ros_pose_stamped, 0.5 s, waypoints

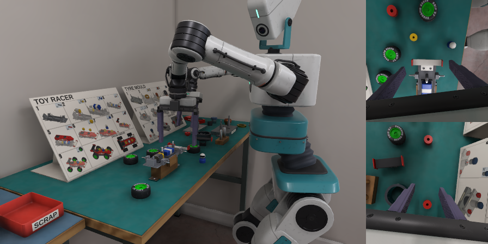R 446 -231 74, 8 28 -96, 97 -25 0, 66. L 404 109 92, 1 1 -100, -100 8 -1, 120. Base. Camera 173 1067 392, 21 -95 -22, -98 -22 1
right_pose: {position: {x: 0.4460, y: -0.2312, z: 0.0742}, orientation: {x: -0.781, y: -0.606, z: -0.118, w: 0.089}}
right_gripper: {position: 0.0659}
left_pose: {position: {x: 0.4042, y: 0.1095, z: 0.0916}, orientation: {x: -0.679, y: 0.734, z: 0.001, w: 0.006}}
left_gripper: {position: 0.1200}
base: {forward: 0.0000, left: 0.0000, turn_left: 0.000}

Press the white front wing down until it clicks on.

right_pose: {position: {x: 0.4459, y: -0.2310, z: 0.0742}, orientation: {x: -0.781, y: -0.606, z: -0.118, w: 0.089}}
left_pose: {position: {x: 0.4142, y: 0.1482, z: 0.1155}, orientation: {x: -0.897, y: 0.441, z: 0.002, w: 0.029}}
